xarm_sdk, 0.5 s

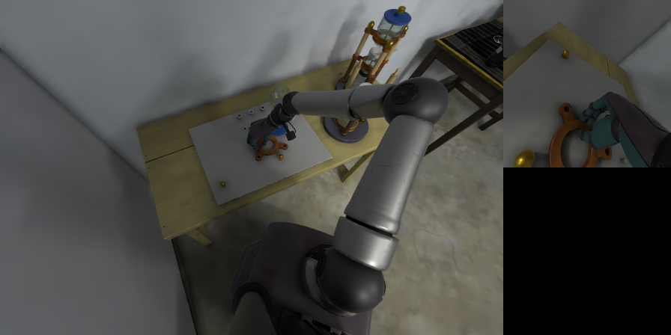R 448 318 23, 0 0 -100, -50 87 0, 10, tips 15 33 125, 24 58 126, 6 58 125, -10 40 61, -21 40 55. Camera 1 177 750, 42 16 -89, 36 -93 0
arm.set_servo_cartesian([448.1, 317.8, 23.2, 179.7, 0.1, -149.9])
arm.set_gripper_position(84)
arm.move_thumb(14.7, 33.3, 124.7)
arm.move_index(23.9, 57.6, 126.1)
arm.move_middle(5.7, 57.9, 125.3)
arm.move_ring(-9.7, 40.0, 61.5)
arm.move_little(-20.7, 39.9, 55.4)

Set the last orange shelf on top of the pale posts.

arm.set_servo_cartesian([456.1, 309.5, 71.8, 179.8, 0.0, -153.0])
arm.set_gripper_position(0)
arm.move_thumb(16.3, 49.5, 119.8)
arm.move_index(22.1, 49.0, 123.0)
arm.move_middle(5.4, 50.9, 122.3)
arm.move_ring(-9.7, 41.0, 57.7)
arm.move_little(-20.9, 40.2, 52.7)
